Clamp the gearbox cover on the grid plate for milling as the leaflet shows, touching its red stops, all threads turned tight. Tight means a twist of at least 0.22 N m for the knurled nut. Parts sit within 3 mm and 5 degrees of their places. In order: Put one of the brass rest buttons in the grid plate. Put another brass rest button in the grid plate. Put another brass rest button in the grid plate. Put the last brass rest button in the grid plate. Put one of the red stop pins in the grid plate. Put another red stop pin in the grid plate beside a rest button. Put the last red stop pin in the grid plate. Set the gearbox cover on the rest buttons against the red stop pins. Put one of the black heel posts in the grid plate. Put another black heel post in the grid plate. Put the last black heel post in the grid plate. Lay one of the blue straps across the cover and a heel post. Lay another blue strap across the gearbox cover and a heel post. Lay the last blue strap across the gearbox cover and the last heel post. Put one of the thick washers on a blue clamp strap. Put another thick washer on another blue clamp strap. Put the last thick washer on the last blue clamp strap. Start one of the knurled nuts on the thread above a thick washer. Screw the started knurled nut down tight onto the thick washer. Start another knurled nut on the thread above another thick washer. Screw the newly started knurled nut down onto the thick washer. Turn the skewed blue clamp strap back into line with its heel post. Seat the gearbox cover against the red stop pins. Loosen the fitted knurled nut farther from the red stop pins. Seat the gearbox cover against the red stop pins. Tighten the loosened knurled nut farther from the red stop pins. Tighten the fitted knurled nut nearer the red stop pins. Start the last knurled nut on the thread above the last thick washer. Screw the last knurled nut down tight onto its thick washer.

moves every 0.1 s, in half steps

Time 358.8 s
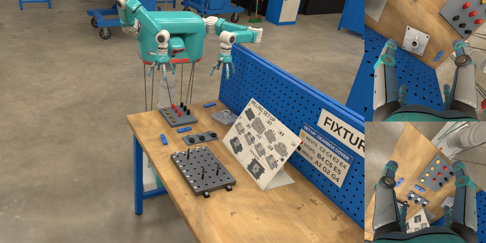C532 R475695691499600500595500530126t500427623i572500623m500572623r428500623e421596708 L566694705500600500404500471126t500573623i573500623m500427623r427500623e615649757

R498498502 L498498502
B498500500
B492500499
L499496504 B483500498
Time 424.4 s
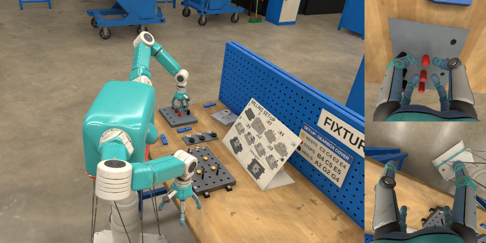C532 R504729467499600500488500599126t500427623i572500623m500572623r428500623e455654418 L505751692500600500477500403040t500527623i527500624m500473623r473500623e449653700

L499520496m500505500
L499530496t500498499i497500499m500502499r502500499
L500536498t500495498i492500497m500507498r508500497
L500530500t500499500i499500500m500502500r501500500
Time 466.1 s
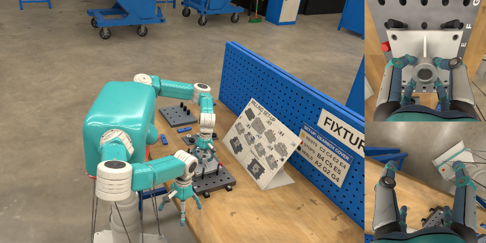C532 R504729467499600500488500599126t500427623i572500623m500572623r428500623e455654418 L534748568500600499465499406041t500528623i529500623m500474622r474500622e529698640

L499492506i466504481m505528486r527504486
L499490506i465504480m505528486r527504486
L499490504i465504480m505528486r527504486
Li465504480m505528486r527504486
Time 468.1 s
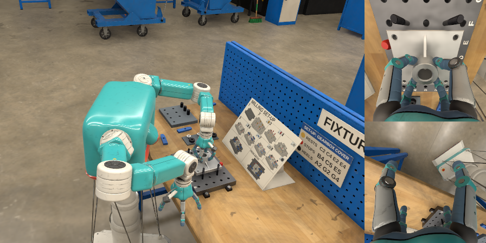C532 R504729467499600500488500599126t500427623i572500623m500572623r428500623e455654418 L534748570501600499465499406041t500528623i529500623m500474623r474500623e529698642

Lt501476488i465504480m506527487r526505487
Lt501476488i465504480m506527487r526505487
L498494498t501476488i465504480m506526487r526505487
L498496498t501476488i465505480m506526487r525505488
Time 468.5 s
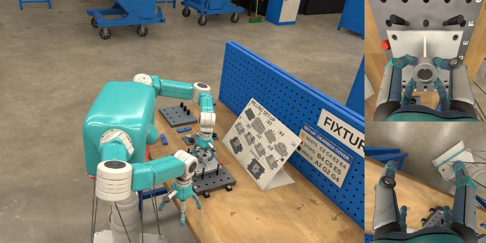C532 R504729467499600500488500599126t500427623i572500623m500572623r428500623e455654418 L534748569501600499465499406041t500528623i529500623m500474623r474500622e529698642

L498494498t501475487i465505480m506526486r525505487
Lt501475488i466505481m507526487r525505488
Lt501475488i466505481m507527487r525505488
Lt501476488i466505481m507527487r525505488
L498494498t501476488i466505481m507527487r525505488
L497494497t501476488i466505481m507526487r525505488
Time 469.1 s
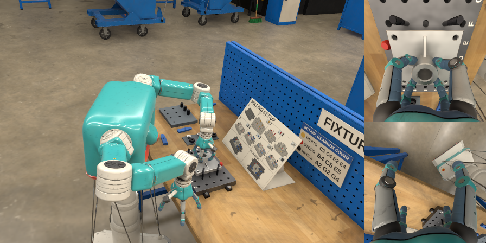C532 R504729467499600500488500599126t500427623i572500623m500572623r428500623e455654418 L534748569501600499465499406041t500528623i529500623m500474623r474500623e529698642

Lt501475488i466505481m507526487r525505488
Lt501475487i466505480m507526487r525505488
Li466505481m507526487r525505488
Lt501475488i466505481m507526487r525505488
Lt501476488i466505480m507526487r525505488
L498498500t500487495i481503493m503514495r513503495
Lt500501500i499500500m500501500r501500500
L498496500t500502500i501500500m500499500r499500500
Lt500503500i502500500m500498500r497500500
Lt500503500i503500500m500497500r497500500
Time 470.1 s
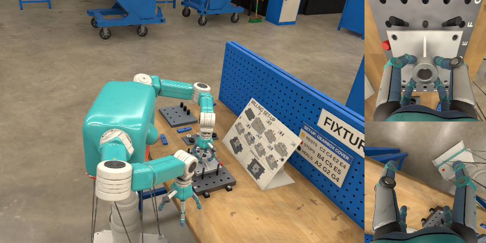C532 R504729467499600500488500599126t500427623i572500623m500572623r428500623e455654418 L534748569501600499465499406046t500531623i532500623m500471623r472500623e529698641

Lt500507500i507500500m500491500r491500500
L498496500m500491500r491500500
L498494500i504500500m500493500r493500500
L498484500m500497500
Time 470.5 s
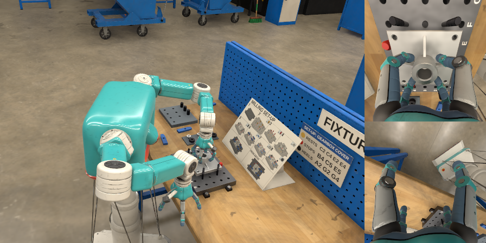C532 R504729467499600500488500599126t500427623i572500623m500572623r428500623e455654418 L534748569501600499465499406061t500537623i537500623m500463623r464500623e529698641

L498466500502500502500
L498454511
L496450528
L491456560
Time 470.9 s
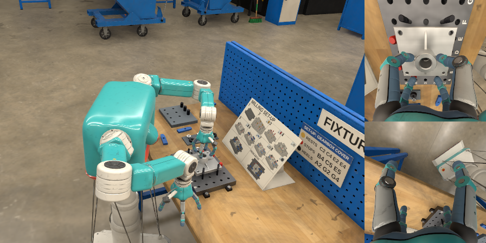C532 R504729467499600500488500599126t500427623i572500623m500572623r428500623e455654418 L533740572500600500465500406062t500537623i537500623m500462623r463500623e529693643

L489470597
L487484620
L484492629
L483496631
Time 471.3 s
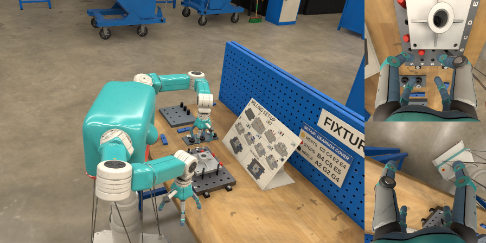C532 R504729467499600500488500599126t500427623i572500623m500572623r428500623e455654418 L531736595500600499465500406062t500537623i537500623m500462623r463500623e521690666

L485498631
L485498631
L485496631
L483496631
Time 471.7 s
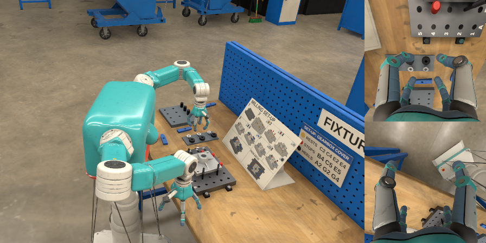C532 R504729467499600500488500599126t500427623i572500623m500572623r428500623e455654418 L527736623500600500465500406062t500537623i537500623m500462623r463500623e501685691

L485498631
L485498633
L485498633502500500500
L487496604
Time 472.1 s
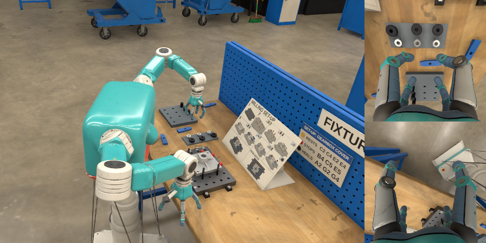C532 R504729467499600500488500599126t500427623i572500623m500572623r428500623e455654418 L524736652500600500465500406062t500537623i537500623m500462623r463500623e474672703

L493496551
hold
hold
hold
